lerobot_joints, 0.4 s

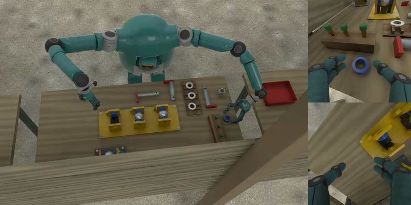R joints 123 99 -91 110 110 -94 -13, 420 -369 201, -1 -1 -100, 64 76 -1, 66, tips 0 -42 146, 12 41 147, -12 41 147. L joints 83 88 -104 58 2 72 142, 515 466 35, 30 -76 -57, -95 -25 -17, 65, tips 0 42 146, 12 -41 146, -12 -41 147. Torso joints 438. Base. Camera 1209 -130 1558, -48 8 -87, 12 99 2
{"right_j1.pos": 123.0, "right_j2.pos": 98.9, "right_j3.pos": -90.5, "right_j4.pos": 110.2, "right_j5.pos": 110.5, "right_j6.pos": -93.7, "right_j7.pos": -13.3, "right_grip.pos": 53, "right_thumb_x.pos": 0.0, "right_thumb_y.pos": -42.1, "right_thumb_z.pos": 145.9, "right_index_x.pos": 11.5, "right_index_y.pos": 41.5, "right_index_z.pos": 146.6, "right_middle_x.pos": -11.5, "right_middle_y.pos": 41.5, "right_middle_z.pos": 146.6, "left_j1.pos": 83.1, "left_j2.pos": 88.0, "left_j3.pos": -103.7, "left_j4.pos": 58.2, "left_j5.pos": 2.3, "left_j6.pos": 72.4, "left_j7.pos": 141.6, "left_grip.pos": 52, "left_thumb_x.pos": 0.0, "left_thumb_y.pos": 41.6, "left_thumb_z.pos": 145.8, "left_index_x.pos": 11.5, "left_index_y.pos": -40.6, "left_index_z.pos": 146.5, "left_middle_x.pos": -11.5, "left_middle_y.pos": -40.5, "left_middle_z.pos": 146.5, "t1.pos": 437.8, "forward.pos": 0.0, "left.pos": 0.0, "turn_left.pos": 0.0}

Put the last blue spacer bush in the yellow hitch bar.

{"right_j1.pos": 123.0, "right_j2.pos": 98.9, "right_j3.pos": -90.5, "right_j4.pos": 110.2, "right_j5.pos": 110.5, "right_j6.pos": -93.7, "right_j7.pos": -13.3, "right_grip.pos": 53, "right_thumb_x.pos": 0.0, "right_thumb_y.pos": -42.4, "right_thumb_z.pos": 145.9, "right_index_x.pos": 11.5, "right_index_y.pos": 41.1, "right_index_z.pos": 146.6, "right_middle_x.pos": -11.5, "right_middle_y.pos": 42.4, "right_middle_z.pos": 147.0, "left_j1.pos": 81.8, "left_j2.pos": 86.9, "left_j3.pos": -103.5, "left_j4.pos": 58.5, "left_j5.pos": 2.9, "left_j6.pos": 71.0, "left_j7.pos": 140.7, "left_grip.pos": 52, "left_thumb_x.pos": 0.0, "left_thumb_y.pos": 41.9, "left_thumb_z.pos": 145.9, "left_index_x.pos": 11.5, "left_index_y.pos": -40.6, "left_index_z.pos": 146.5, "left_middle_x.pos": -11.5, "left_middle_y.pos": -40.6, "left_middle_z.pos": 146.5, "t1.pos": 437.8, "forward.pos": -0.1, "left.pos": 0.1, "turn_left.pos": 0.0}
